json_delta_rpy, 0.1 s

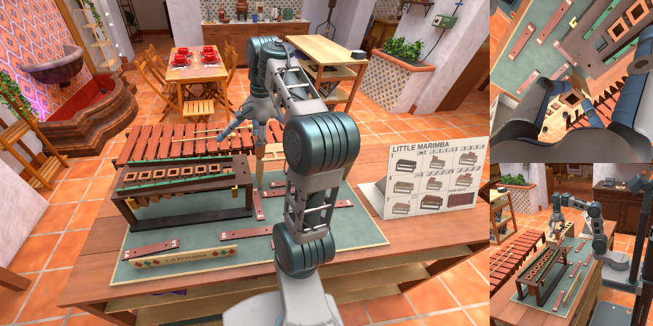R 551 33 324, 0 0 -100, 100 0 0, 33, tips 0 -12 157, 126 0 136, 0 40 157, -126 0 136. Base. Head -8 43. Camera 22 151 723, 73 -10 -68, -14 -99 0

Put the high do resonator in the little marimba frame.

{"arm": {"position": {"x": -2.6, "y": 23.8, "z": -0.6}, "grip": 0.12}}
